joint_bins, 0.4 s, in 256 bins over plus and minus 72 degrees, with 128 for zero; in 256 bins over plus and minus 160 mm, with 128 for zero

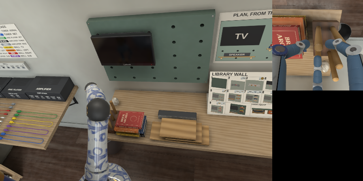R joints 14 34 44 99 -28 59 -21, 506 146 196, 0 -1 -100, 49 87 -1, 36, tips 0 -26 147, 23 13 147, -22 13 147. Torso joints 485. Base. Camera -135 -381 1186, 63 27 -73, 20 -96 -18

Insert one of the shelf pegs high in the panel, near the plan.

126 132 125 131 125 122 131 36 128 133 128 123 125 128 133 125 128 128 128 128 128
